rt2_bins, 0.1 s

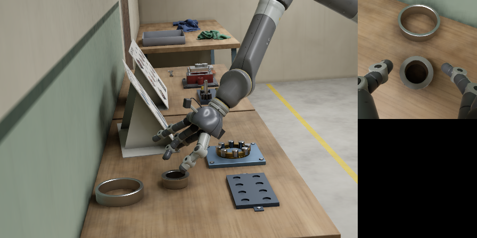R 717 436 77, 61 40 -68, 55 -83 1, 92, tips 0 -58 176, 30 124 157, 0 57 178, -30 125 157. Base. Camera 433 1893 612, 18 -95 -27, -98 -17 -6

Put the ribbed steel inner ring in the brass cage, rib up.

0 128 128 127 128 128 128 101 128 128 128 128 128 128 128 128 128 128 128 128 128 128 128
